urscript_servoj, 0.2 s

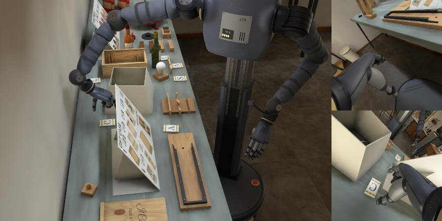R joints 48 70 -89 56 -55 81 30, 323 -539 884, -1 1 -100, -52 85 1, 63, tips 15 -6 124, 15 100 125, 6 43 74, -10 40 66, -21 39 60. L joints -47 21 -20 108 -29 -19 65, 187 150 772, 4 -31 -95, -99 -11 -1, 96, tips 15 12 123, 21 -106 124, 4 -106 125, -12 -107 122, -28 -104 102. Torso joints 861. Base. Camera 1510 298 1960, -73 -32 -61, -40 92 0
servoj([0.8371, 1.2209, -1.5529, 0.9807, -0.9631, 1.4202, 0.5295]) # right
rq_move(89) # right
set_thumb([0.015, -0.006, 0.124]) # right
set_index([0.015, 0.100, 0.125]) # right
set_middle([0.006, 0.043, 0.074]) # right
set_ring([-0.010, 0.040, 0.066]) # right
set_little([-0.021, 0.039, 0.060]) # right
servoj([-0.8184, 0.3687, -0.3502, 1.8797, -0.4976, -0.3300, 1.1271]) # left
rq_move(0) # left
set_thumb([0.015, 0.012, 0.123]) # left
set_index([0.021, -0.106, 0.124]) # left
set_middle([0.004, -0.106, 0.125]) # left
set_ring([-0.012, -0.107, 0.122]) # left
set_little([-0.028, -0.104, 0.102]) # left
set_torso([0.861])
set_base([0.000, 0.000, 0.0000])

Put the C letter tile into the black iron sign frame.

servoj([0.7927, 1.1593, -1.5528, 0.8801, -0.9443, 1.4083, 0.4711]) # right
servoj([-0.8172, 0.3690, -0.3512, 1.8799, -0.4968, -0.3318, 1.1268]) # left
